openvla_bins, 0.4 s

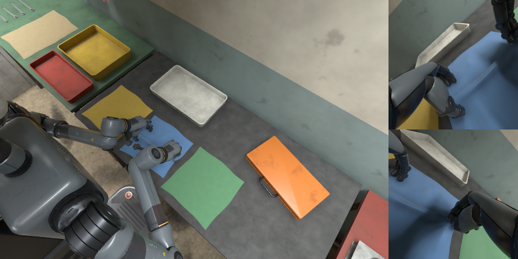R -104 115 1011, 0 47 88, 67 -66 35, 0, tips 18 50 119, 24 56 125, 6 52 122, -14 43 56. L -246 18 1085, 1 47 88, -66 66 -34, 61, tips 16 -2 123, 27 -79 125, 6 -80 125, -13 -40 67. Base. Camera 977, 0 -48 -88

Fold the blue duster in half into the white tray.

128 128 128 128 128 128 0 128 128 128 128 128 128 128 128 128 128 128 128 128 128 128 128 128 128 111 128 121 129 128 128 127 128 130 127 128 128 126 128 128 128
